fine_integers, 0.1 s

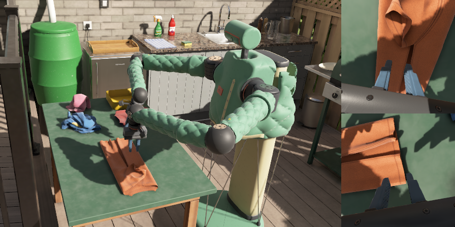R 664 -176 883, 34 0 -94, 0 -100 0, 33. L 712 72 898, 3 -4 -100, 99 -11 3, 26. Base. Camera 1232 1521 1856, -40 -81 -44, -91 41 7
66448,-17628,88292,-30923,12,-5347,3266,71231,7170,89810,23024,20607,-117,2558,0,0,0

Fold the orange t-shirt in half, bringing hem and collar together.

66425,-17545,88104,-30874,19,-5450,3266,73752,4320,89983,24536,18569,-817,2711,3,1,3
